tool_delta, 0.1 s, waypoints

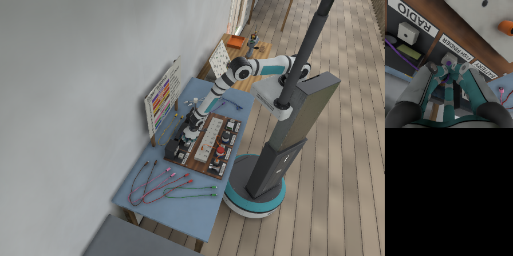R 23 1324 1030, -20 98 8, -63 -7 -78, 1, tips 0 -8 144, 8 -2 144, 5 7 144, -5 8 145, -9 -4 145. Base. Camera 2196, 3 76 65, 100 -4 0

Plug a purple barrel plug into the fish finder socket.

R499499510500499501535t500527478i464512463m478469462r522469463l537513462 B501500500
